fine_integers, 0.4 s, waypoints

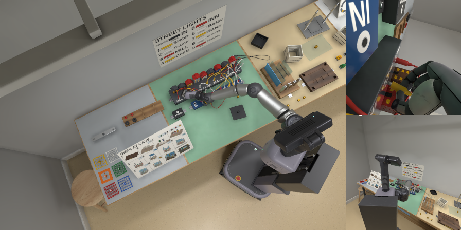R 736 -90 63, 75 -37 -55, 55 81 21, 1, tips 14 29 90, 16 46 91, 5 38 53, -8 36 47. Base. Camera 331 388 1687, 22 -17 -96, -82 -56 -9
73556,-8974,6346,7535,20233,-1130,68,1374,2914,8969,1576,4637,9091,518,3847,5253,-834,3590,4708,0,0,0

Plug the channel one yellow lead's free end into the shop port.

73270,-8592,5682,7529,20242,-1133,0,1804,4972,7768,1983,2837,7707,519,3845,5262,-836,3587,4717,3,5,-1
